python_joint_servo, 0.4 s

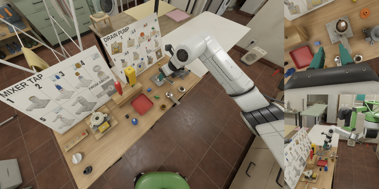R joints 47 55 -73 98 -127 91 8, 848 68 135, 26 16 -95, 52 -85 0, 44. Torso joints 552. Base. Head 0 63. Camera 505 195 573, 45 0 -89, 0 -100 0
arm.servo_j([0.815, 0.957, -1.278, 1.713, -2.217, 1.586, 0.146])
arm.gripper.move(0.044)
torso.move(0.552)
base.move(0.000, 0.000, 0.000)
head.move(-0.002, 1.100)

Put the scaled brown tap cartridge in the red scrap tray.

arm.servo_j([0.734, 0.963, -1.201, 1.623, -2.365, 1.481, 0.358])
head.move(0.000, 1.098)
